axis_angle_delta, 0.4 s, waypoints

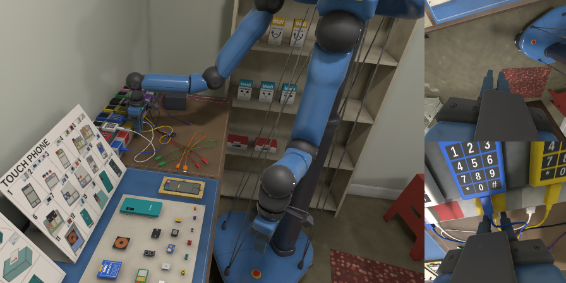R 577 -276 42, 0 0 -100, -38 -92 0, 25. L 324 468 112, 0 0 -100, -72 -70 0, 13. Base. Camera 656 936 792, -28 -78 -55, -96 28 8

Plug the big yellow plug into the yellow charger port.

right position: -3.0 1.3 3.4; rotation: 0.17 0.97 -0.18 0.1; gripper: 6.2
base: 0.0 0.0 0.0
